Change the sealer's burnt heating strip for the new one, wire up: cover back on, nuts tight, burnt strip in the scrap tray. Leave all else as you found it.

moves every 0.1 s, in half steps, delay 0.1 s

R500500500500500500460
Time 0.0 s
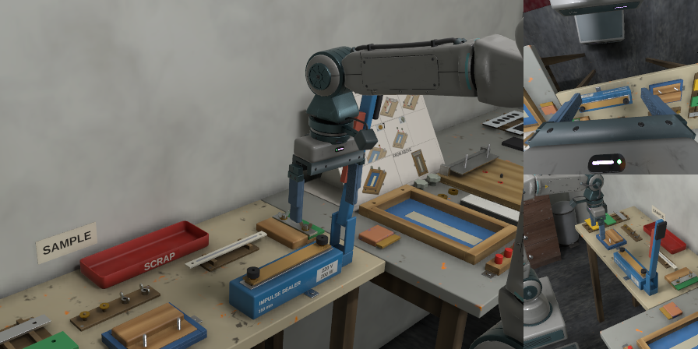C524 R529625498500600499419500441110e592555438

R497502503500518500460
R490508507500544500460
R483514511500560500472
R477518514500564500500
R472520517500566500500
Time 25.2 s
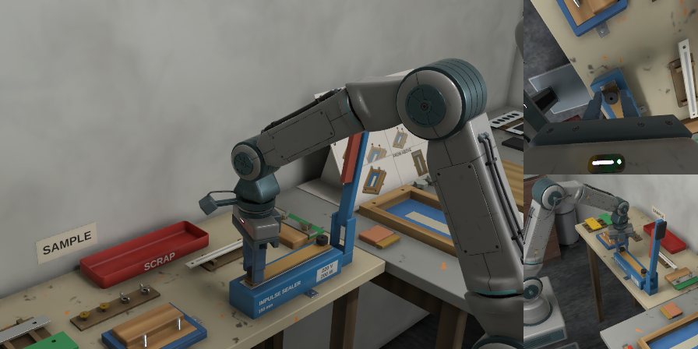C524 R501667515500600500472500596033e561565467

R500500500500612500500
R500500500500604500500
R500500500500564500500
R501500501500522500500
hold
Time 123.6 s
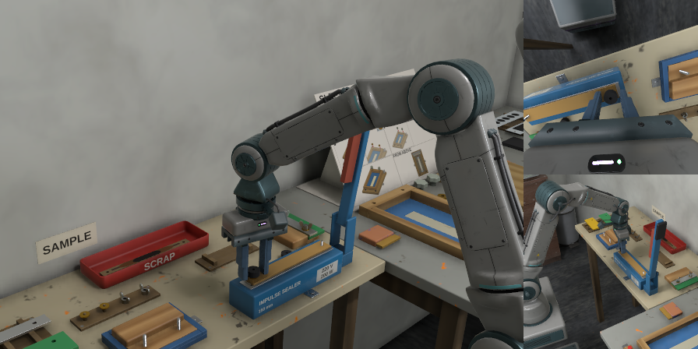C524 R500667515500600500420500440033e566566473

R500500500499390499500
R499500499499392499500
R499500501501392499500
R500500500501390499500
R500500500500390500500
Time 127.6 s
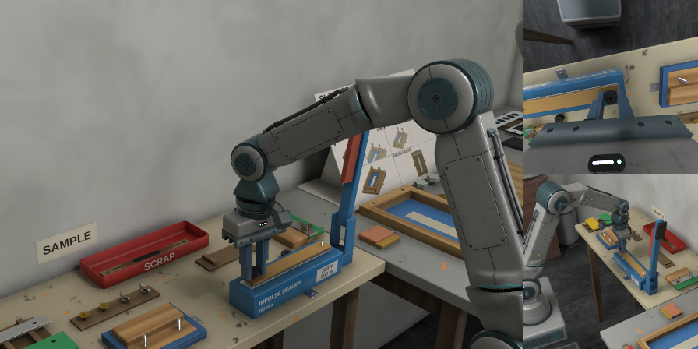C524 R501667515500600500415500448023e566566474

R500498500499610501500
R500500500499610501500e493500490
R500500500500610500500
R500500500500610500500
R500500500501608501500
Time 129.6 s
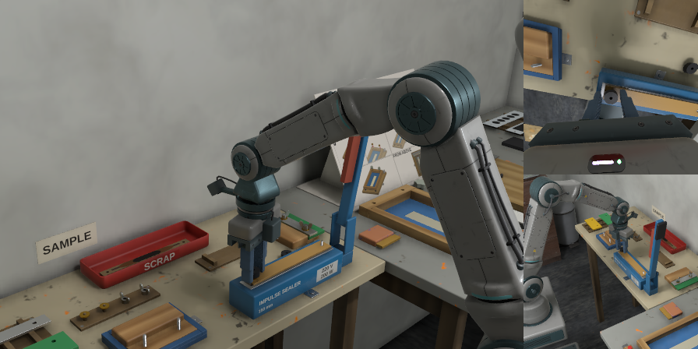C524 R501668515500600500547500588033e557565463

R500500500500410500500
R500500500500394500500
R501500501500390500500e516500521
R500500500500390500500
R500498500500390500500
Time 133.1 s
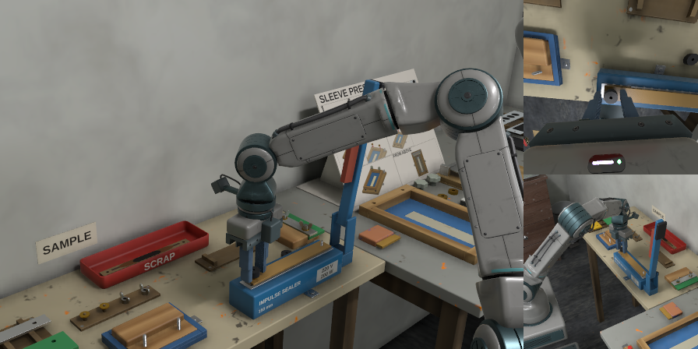C524 R501667515500600500558500581023e581577499

R499500499500518500500
R499500499500554500500
R499500499499590501500
R500500500499606501500
R500500500500610500500
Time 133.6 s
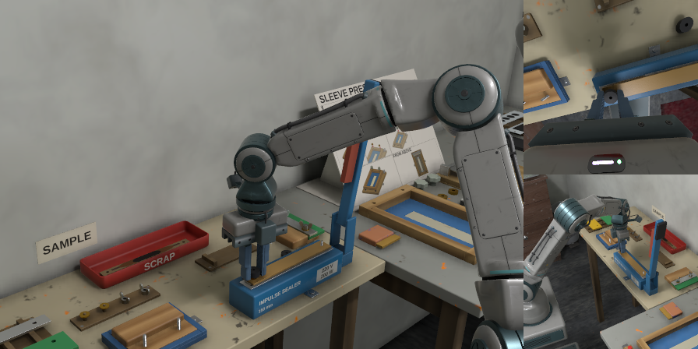C524 R501667515500600500589500545023e579575495

R500500500501610501500
R500500500501610501500
R500500500500610500500
R501498499499608501500
R501498499500608503500e489490477
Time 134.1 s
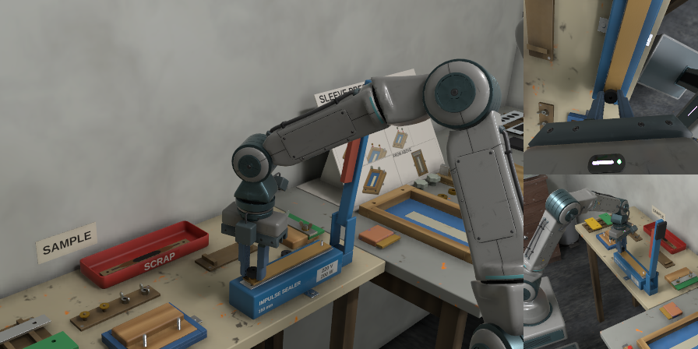C524 R500667515500600500579500439023e573569484

R501498499500610500500
R501498499500610500500
R501498499500608500500
R501498499500608500500
R501498499500610500500
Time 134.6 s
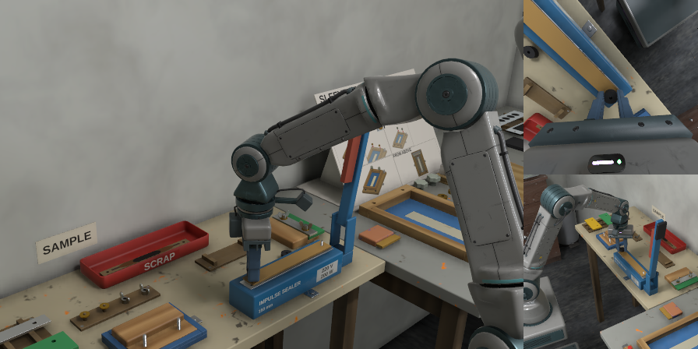C524 R500667515500600500500500400022e570567479

R501498499500610500500
R501498499499608501500
R501498499499608501500
R501498499499610501500
R501498499500610500500
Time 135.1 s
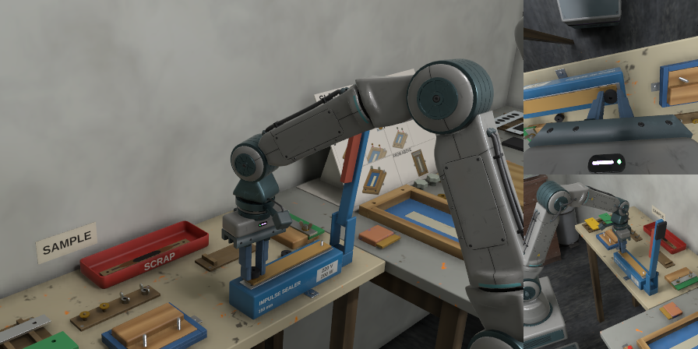C524 R500668515500600500414500448022e566566474

R500498497500608500500
R500498497500608503500
R500498497500610503500
R500500497499610501500
R500500497500608500500
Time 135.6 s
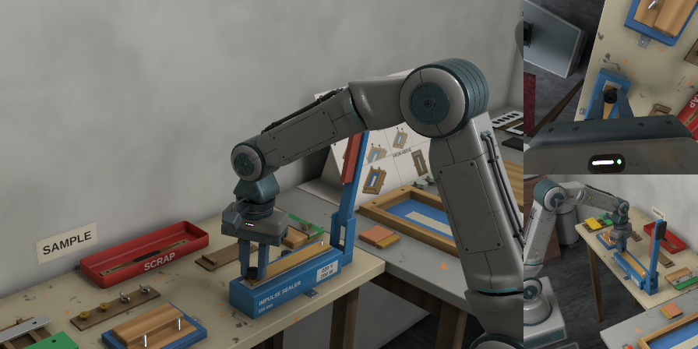C524 R501668515500600500411500546022e562565469

R500500497500608500500
R499500499499610501500e496500490
R499500499499610501500
R499500499499608501500
R499500499499610501500
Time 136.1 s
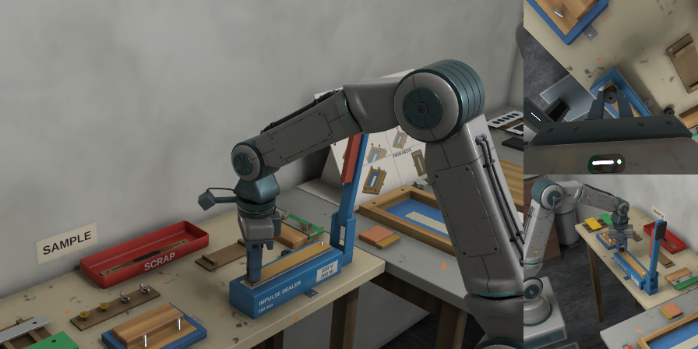C524 R501668515500600500493500600022e560565466

R499500499500604500500
R499500499500566500500
R500500500500526500500
hold
hold
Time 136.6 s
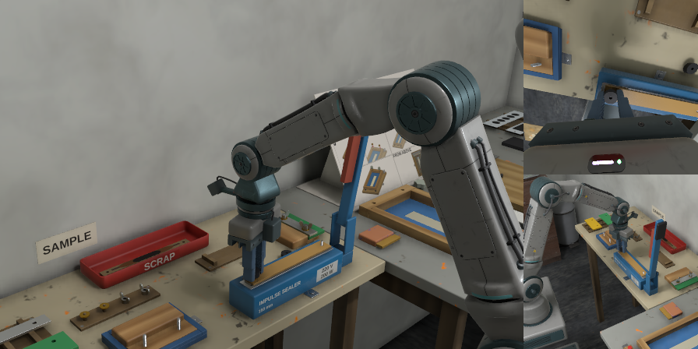C524 R501668515500600500549500587022e557565463

R500500500500496500511
R499500499500484500500
R500500500500452500500
R500500500500422500500
R501500501500408500500
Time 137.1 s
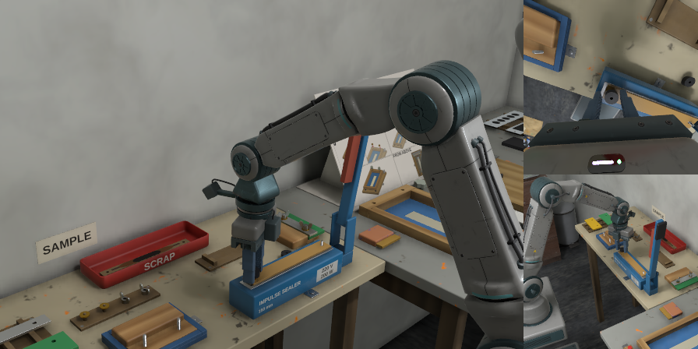C524 R501668515500600500526500597033e558565464

R500500500500404500500
R500500500500404500500
R501500501500404500500
R501498501500404500500
R500500500501410499500
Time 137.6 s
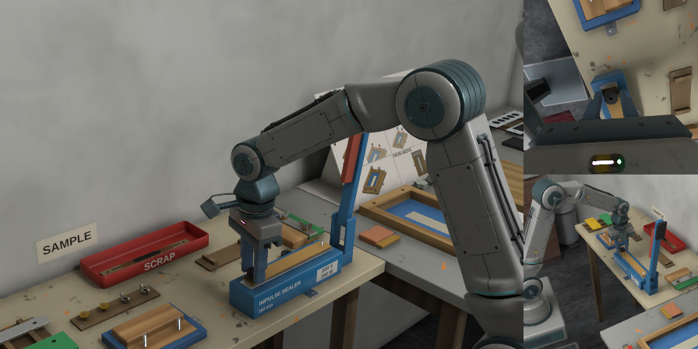C524 R501668515500600500441500581033e560565467

R500500500500444500500
R500500500500480500500
hold
hold
R500500500500502500467
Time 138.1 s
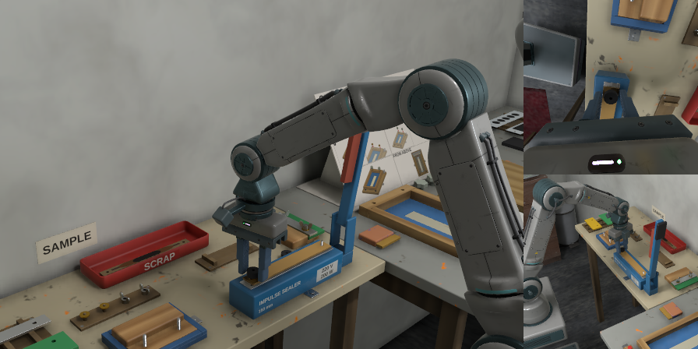C524 R501668515500600500417500556033e562565468

hold
hold
hold
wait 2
R500500500500524500500
R500500500500546500500
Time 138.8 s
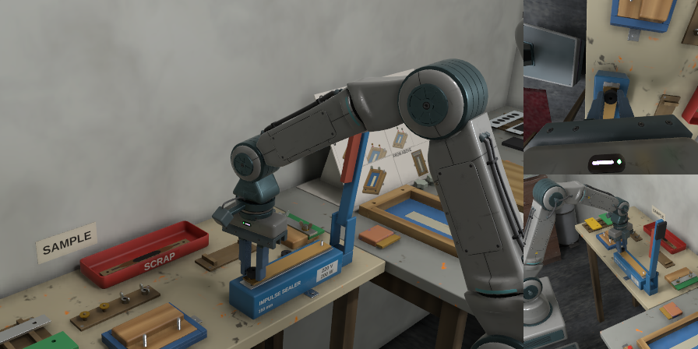C524 R501668515500600500418500558023e562565468

R500500500500558500500
R500500500499560501500
R500500500499560501500e500498497
R500500500500558500500
R503500500500558500500
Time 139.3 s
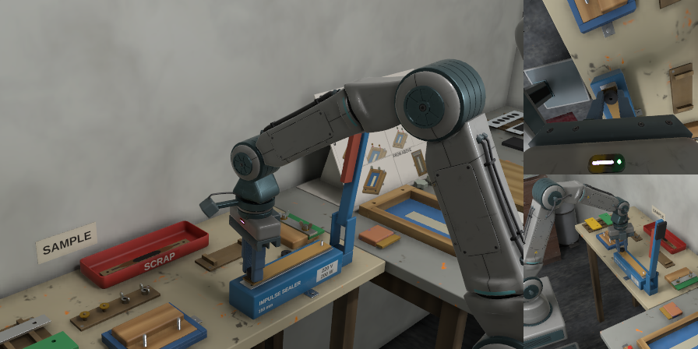C524 R500668515500600499457501590024e560565467

R501500499500552500500
R500500500500532500500
R500500500500514500500
hold
hold
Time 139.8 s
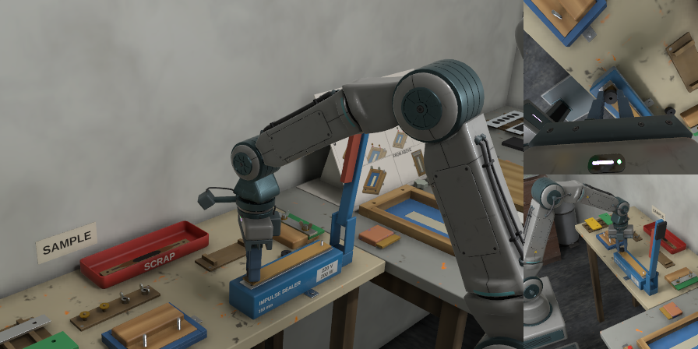C524 R501668515500600500485500599022e559565466

R500500500500526500500
R500500500500544500500
R500500500500534500500
hold
hold
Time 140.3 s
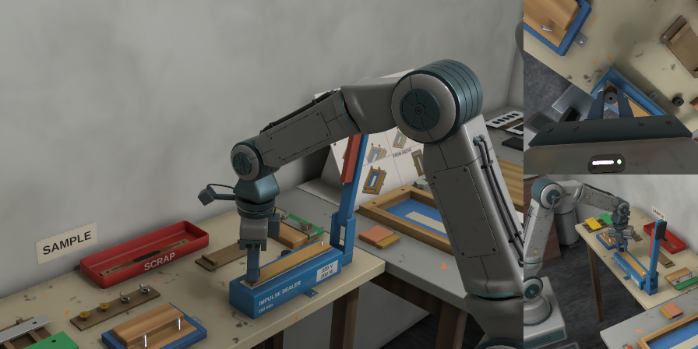C524 R500668515500600500504500600022e559565465

R501500499500528500500
R501500499500546500500
R501500499500536500500
hold
hold
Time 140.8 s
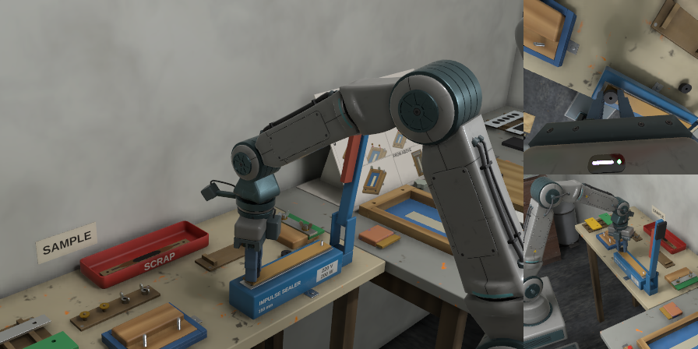C524 R501668515500600500525500597024e558565464

R499500499500502500513
hold
R500500500
hold
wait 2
R503482506500484500500
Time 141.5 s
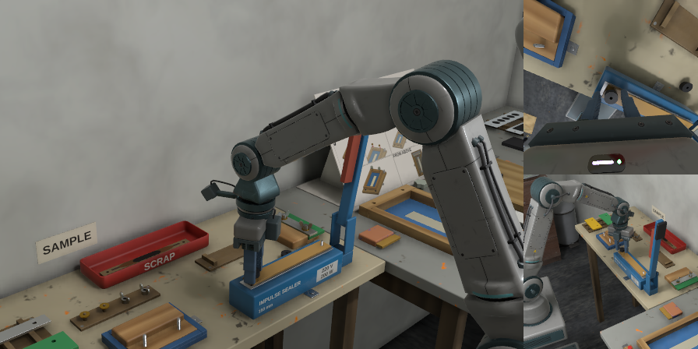C524 R501668515500600500526500597037e558565464

R507468516500462500500
R519476544500440500500
R530494572500424500500
R539500589500416500500
R540498593500412500500
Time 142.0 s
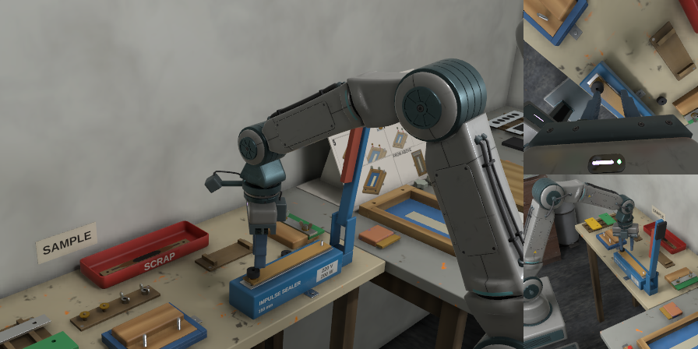C524 R504663524500600500485500599037e560566468

R540500593501412499500
R539502592501412499500
R539502592500414500500e521526564
R537508588500414500500
R527538564501412499500
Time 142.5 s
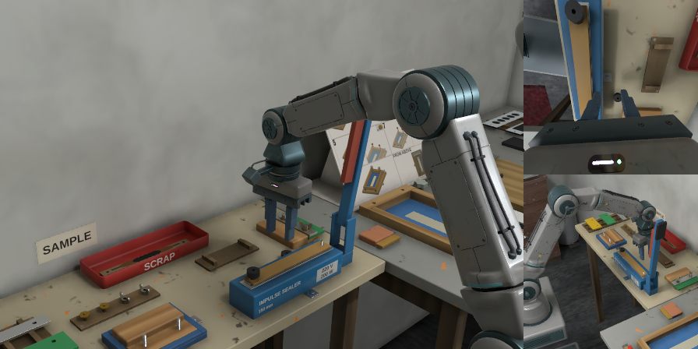C524 R515663549500600500418500557037e564571484

R514566534501418499500
R504566513500444500500
R501548504500474500500
R500524497500490500500
hold
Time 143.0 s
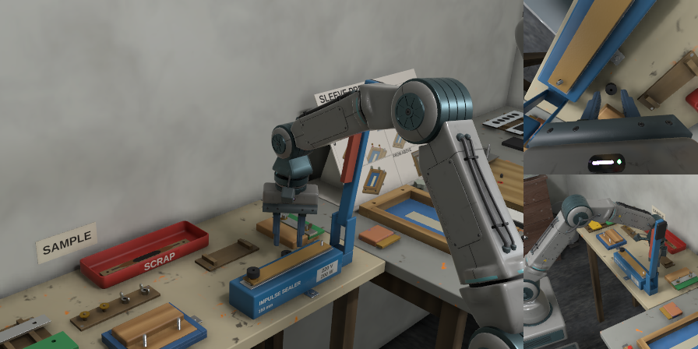C524 R519676558500600500400500502037e566578495

R500500500
hold
R500502500500498500500
R500510500500480500500
R500518500501462499500
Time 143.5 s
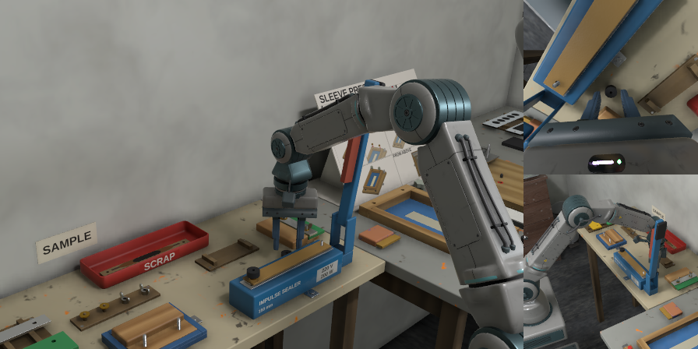C524 R519678558500600500400500498037e566579495

R500526503501468499500
R500528500500484500500
R500520500
hold
hold
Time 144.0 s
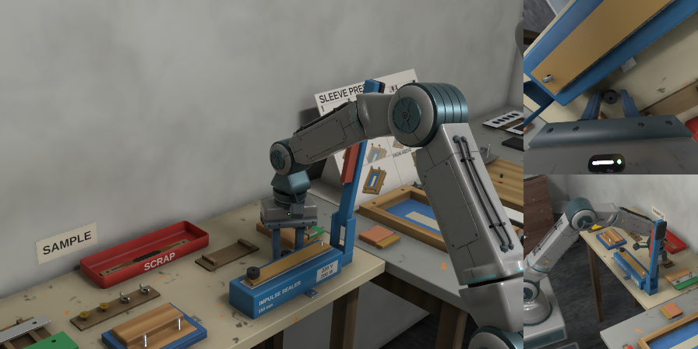C524 R519684558501600500402501479037e566581498

hold
R500500500500500500464
hold
hold
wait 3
R499476499500504500500
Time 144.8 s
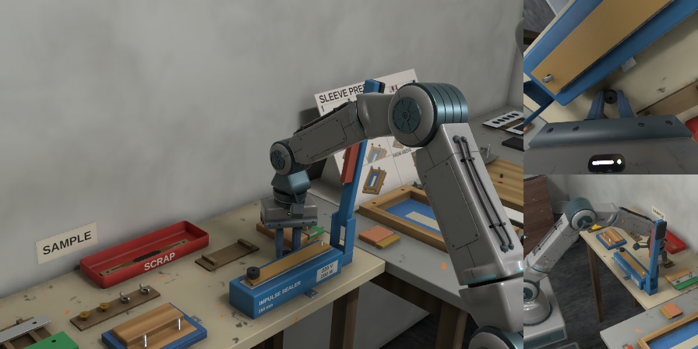C524 R519684558501600500402501479023e566581498

R499450499500508500500
R501420499501512501500
R506406497500514500500
R517408483500516500500
R531424469500516500500
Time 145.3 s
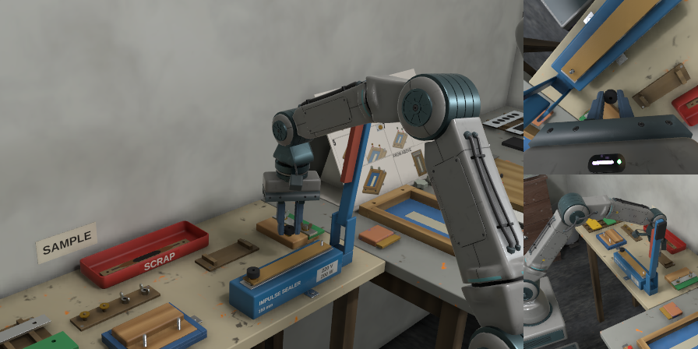C524 R519666558500600500401500489023e568576492

R551456457500518500500
R562486452497516500500
R561502464499510499500
R551504483
R528504494500500500500
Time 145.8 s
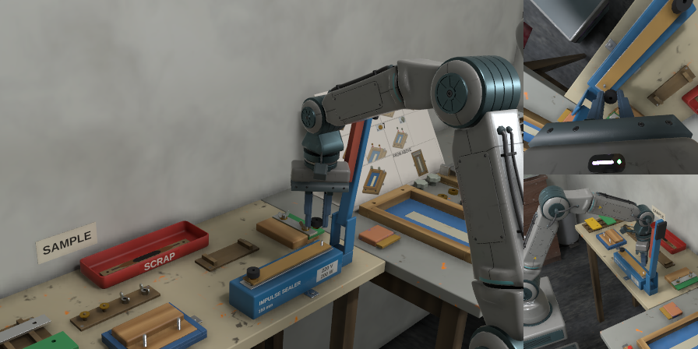C524 R533658548500600500400500502023e576566479

hold
hold
hold
R500518503
R500534503
